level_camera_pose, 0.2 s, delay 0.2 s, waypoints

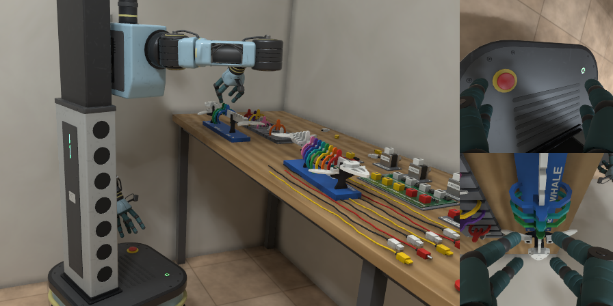R 1 273 1753, -23 83 52, -91 0 -41, 35, tips 18 -26 131, 19 26 131, -19 25 131, -19 -25 131. L -354 828 1675, 48 85 -23, 56 -49 -67, 112, tips 19 66 131, 19 -66 131, -19 -66 131, -19 66 131. Base. Camera 1173, 1 27 96, 100 -5 0
R500568688477583552409500459035t500500500i500500500m500500500r500500500 L411707669548585477556451433112t500500500i500500500m500500500r500500500 B500500500

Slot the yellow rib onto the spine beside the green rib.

R518567701477583552409500459036m500499500 L411707669548585478556451433112
